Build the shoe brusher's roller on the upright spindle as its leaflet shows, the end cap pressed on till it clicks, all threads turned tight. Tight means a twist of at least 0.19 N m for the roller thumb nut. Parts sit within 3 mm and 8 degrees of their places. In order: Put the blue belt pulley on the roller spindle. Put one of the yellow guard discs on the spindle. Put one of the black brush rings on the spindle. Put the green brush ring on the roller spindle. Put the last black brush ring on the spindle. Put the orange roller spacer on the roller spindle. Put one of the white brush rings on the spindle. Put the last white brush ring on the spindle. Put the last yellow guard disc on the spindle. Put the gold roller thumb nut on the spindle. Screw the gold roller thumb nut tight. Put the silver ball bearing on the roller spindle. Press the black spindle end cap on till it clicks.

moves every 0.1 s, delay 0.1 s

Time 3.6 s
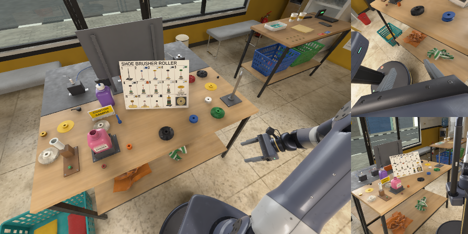C552 R582662324426567507510500600076e593553286 E525551

B529485548
B534483557
R500500500 B537481563
B540479569
B543478574
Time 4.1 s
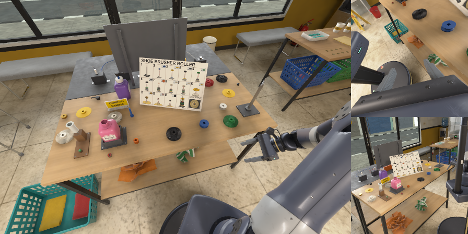C552 R582662324426567507510500600076e592553284 E525551

B545478577
B546477579
B548476581
B548476581
B546477578
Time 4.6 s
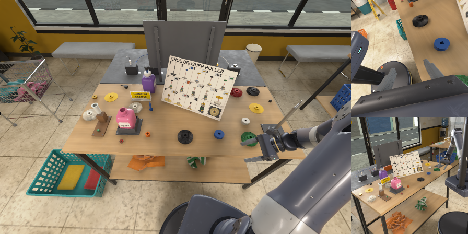C552 R582662324426567507510500600076e592553284 E525551

B543479574
B541479571
B537481563
B533483558
B528485549
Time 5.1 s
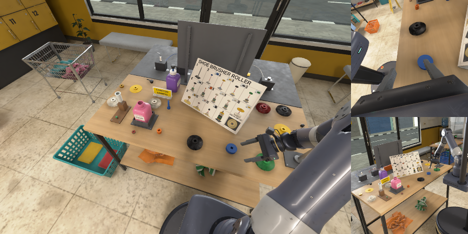C552 R582662324426567507510500600076e592553285 E525551

B524487541
B518490530
B512494521
B506497511
hold
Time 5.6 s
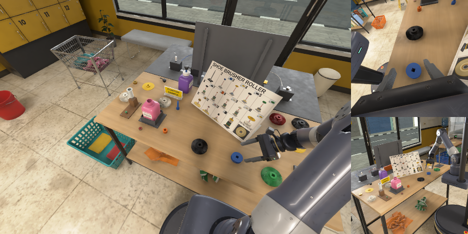C552 R582662324426567507510500600076e593553286 E525551

hold
E497500
E479499
E451497
E426495
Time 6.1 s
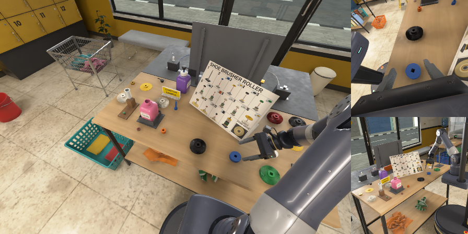C551 R578662328426567504505500600076e590553291 E523551

E418494
E432495
hold
hold
hold
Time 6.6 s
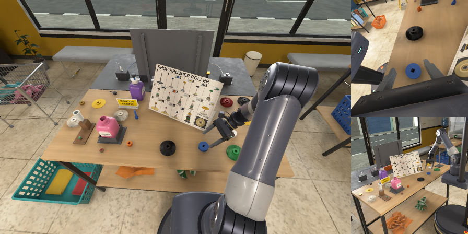C550 R540663348429567479471500596076e564553318 E503550

hold
hold
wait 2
R497510498
R495521497
R494526496
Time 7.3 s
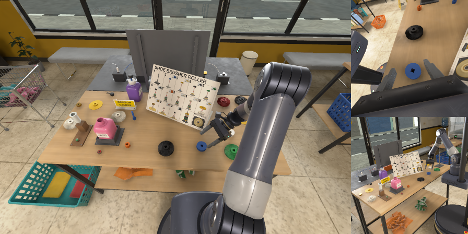C550 R538666348429567478470500596076e563554319 E502550

R494526496
R496524497
R499520499
R501514500
R500508499
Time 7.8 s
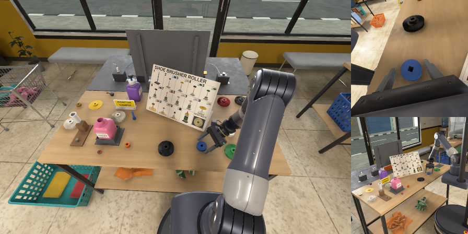C550 R536679347429567478470500595076e564563326 E502550

hold
R500500499
R501499499500500500469
hold
hold
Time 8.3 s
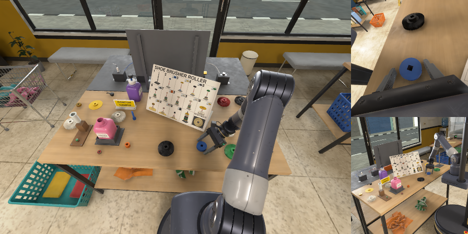C550 R536680347429567478470500595071e565564327 E502550

hold
hold
hold
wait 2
R502490500500501500500
R506479502500503500500
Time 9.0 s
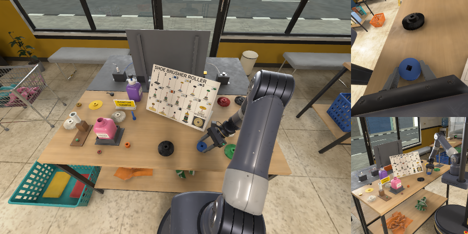C550 R536680347429567478470500595054e565564327 E502550

R515467503500508499500
R525459504500514499500
R533454505500518499500
R537455504500520499500
R539454503500521499500
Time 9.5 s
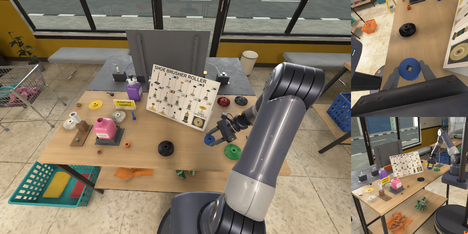C550 R546662349427568492489501599054e568551314 E502550

R539454501500520499500
R540453500500520499500
R540454499500519500500
R541456498500519500500
R543458497500519500500
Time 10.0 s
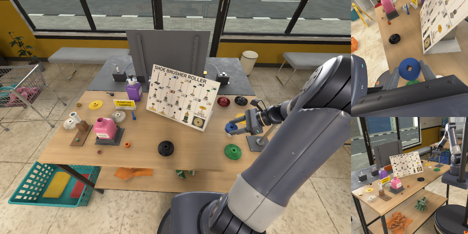C550 R568637350431569520528500596054e569538292 E502550

R546459495500520500500
R549463494500520500500
R553470493501520500500
R555476492501519501500
R558480490501519501500
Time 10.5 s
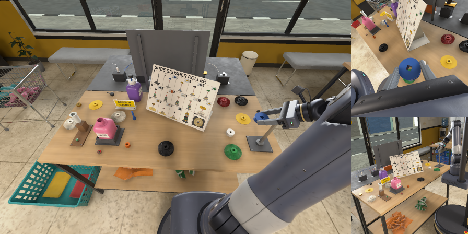C550 R594616347443569544561500579054e569533279 E502550

R558485488501519500500
R553490486501517500500
R547493486501515501500
R535496489501511501500
R522498493500507500500
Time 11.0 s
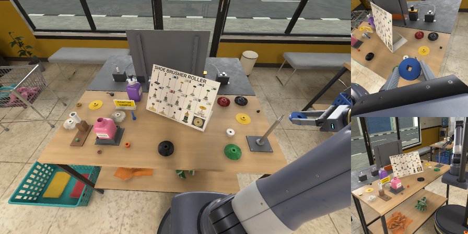C550 R624609340459567562583500555054e577535273 E502550

R510499497
hold
hold
hold
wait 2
R498500501
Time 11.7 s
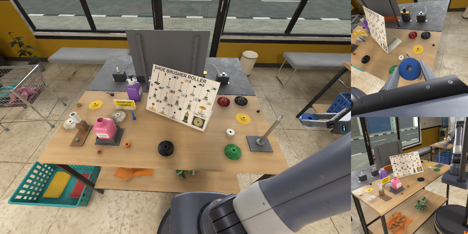C550 R630608338463567564587500550054e579536273 E502550

hold
hold
hold
R494501508
R488504517
R482507525500501499500
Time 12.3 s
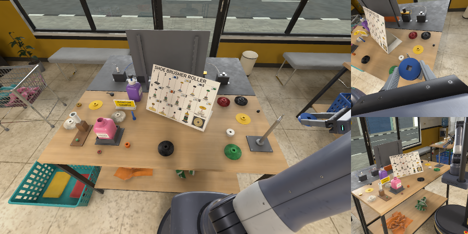C550 R628609339463567564587500550054e579535273 E502550

R479507527
R481506525
R486505519501501500500
R492508511
R497509503
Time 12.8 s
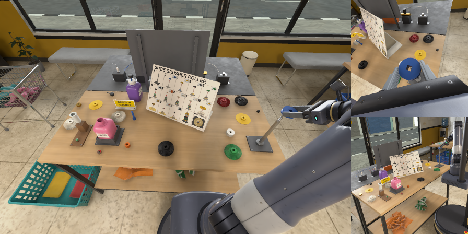C550 R619612352464567565587500549054e575535277 E502550

R500511500
R500513499
R499517499
R500520499
R500521499
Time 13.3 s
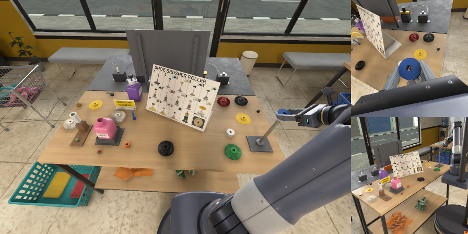C550 R619619353464567565587500549054e577536279 E502550

R499524499
R499534500
R500545500
R499551499499500500500
R499551499
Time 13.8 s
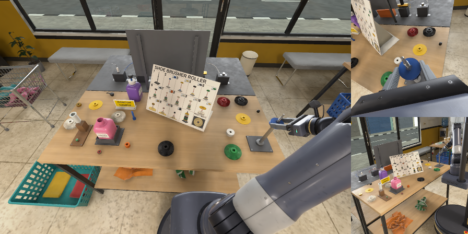C550 R619637353464567565587500549054e585542284 E502550

R499550499
R499550498
R499551498
R498548498
R498534498
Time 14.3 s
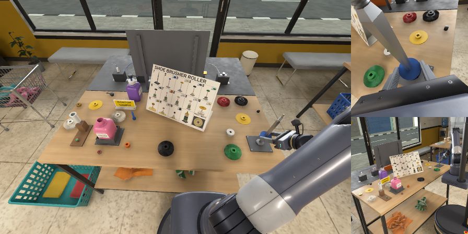C550 R619664353464567565587500549054e598556291 E502550

R498516498
R498505498
hold
hold
R498500498499499500516
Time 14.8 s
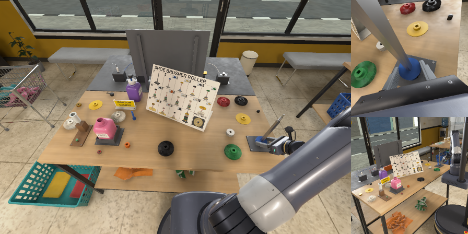C550 R619674354465567565588499548054e602562294 E502550

hold
R499499499500500500500
hold
R501497499
R505491495
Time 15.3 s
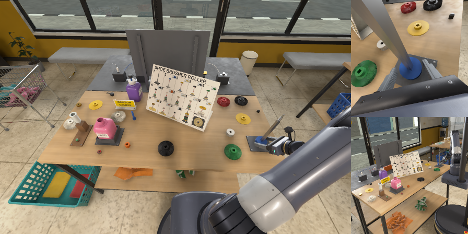C550 R619674353464567565587500549070e602562294 E502550

R511483489501500500482
R519472484
R528462481501500500500
R534459487502501500500
R537460497502502499500
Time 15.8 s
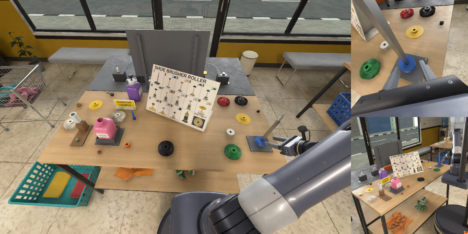C550 R627663347464567566587499549052e601557287 E502550

R536463513503503498500
R532465527505504496500
R524466542508505495500
R516466551510507495500
R507466556511508495500
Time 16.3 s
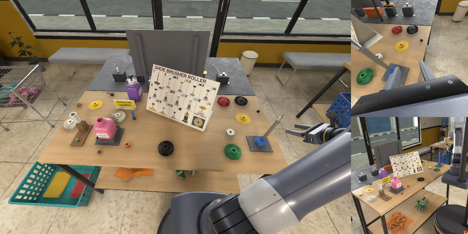C550 R645643356472563573590491543052e600555286 E502550

R499466555512510495500
R492466555513512496500
R486466554513514497500
R480468550512516498500
R475470546511519500500
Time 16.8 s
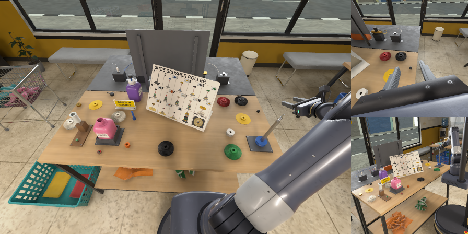C550 R644624386492546588595476521052e591551294 E502550

R471477538509520502500
R469486528506520504500
R470499517502518507500
R470511510499515508500
R473526503495511508500
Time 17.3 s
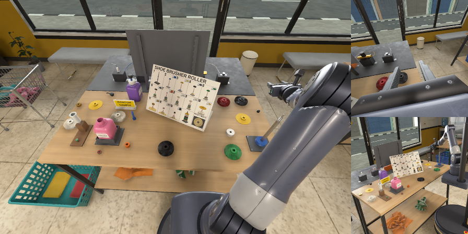C550 R630615405521535591597482485052e574544300 E502550

R476539499493509509500
R479552496491507509500
R482559493490504508500
R486561490490502508500
R487562488490502507500
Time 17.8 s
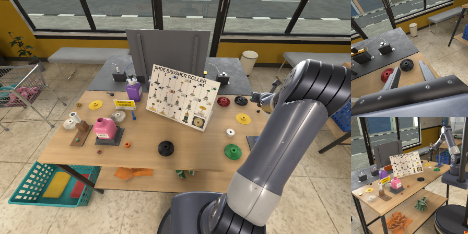C550 R618638405528550582596494471052e570547308 E502550

R489558487491501506500
R490551486492500505500
R493537488494500504500
R495524492496500502500
R498510496498500501500
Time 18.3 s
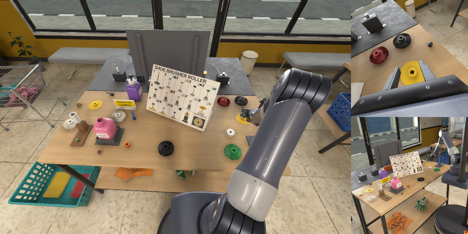C550 R612667399523565572595500470052e575558317 E502550

R499503498
hold
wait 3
R500498499
hold
hold
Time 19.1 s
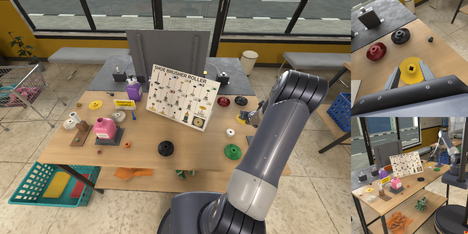C550 R612669398522567571595500470052e575559318 E502550

R501499499
hold
hold
R500506503
R501514507
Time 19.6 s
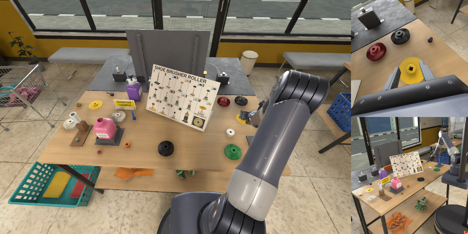C550 R612669398522567571595500470052e575559318 E502550

R502519507
R502517505
R501513502
R500507500
R499502499
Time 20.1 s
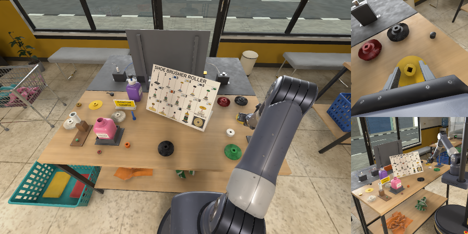C550 R613678401522567571595500470052e578566322 E502550

hold
hold
R500500499500500500469
hold
hold
